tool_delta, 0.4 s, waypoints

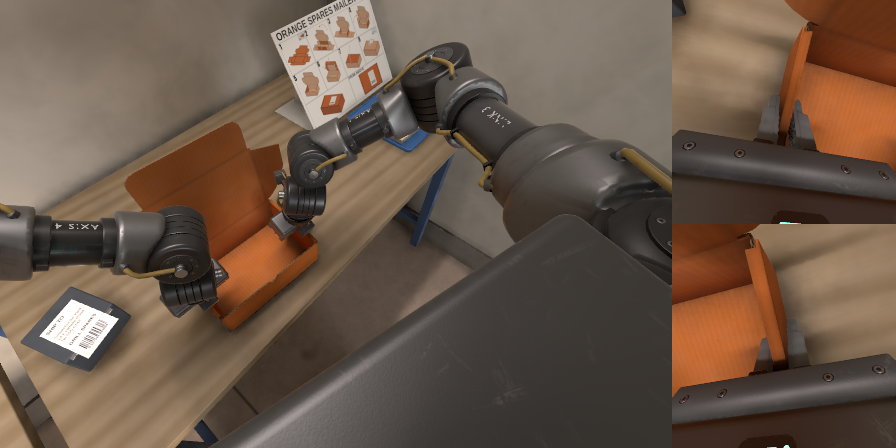R -114 661 450, -26 93 27, 72 -1 69, 9. L -285 640 277, -30 91 30, 69 -1 72, 12. Base. Camera 685, 0 82 58, 100 0 0

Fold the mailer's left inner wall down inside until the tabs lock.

R499497509502506498498 L497498516501500500498 B500500500
